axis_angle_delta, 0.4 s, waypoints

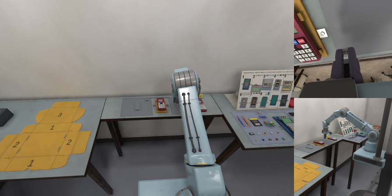R 693 -66 872, 0 0 -100, 2 -100 0, 9. Camera 23 181 1536, 73 -4 -68, -5 -100 0

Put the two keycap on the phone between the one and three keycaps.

position: 0.3 5.3 -0.4; rotation: 0.00 0.00 1.00 45.8; gripper: 0.7
